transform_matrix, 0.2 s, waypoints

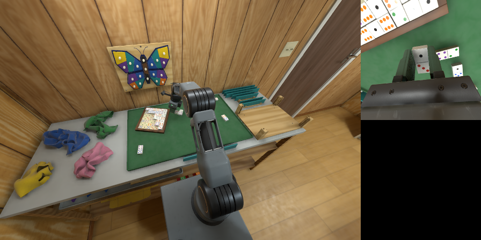R 643 14 90, 12 17 -98, 81 -59 0, 27. Base. Camera 16 144 689, 64 -19 -75, -28 -96 0
matrix: 0.575 0.810 0.116 0.643 0.793 -0.586 0.166 0.014 0.203 -0.003 -0.979 0.090; gripper: 0.027
base: 0.000 0.000 0.000

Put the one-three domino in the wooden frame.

matrix: 0.510 0.854 0.106 0.663 0.834 -0.520 0.183 0.077 0.211 -0.005 -0.977 0.089; gripper: 0.017
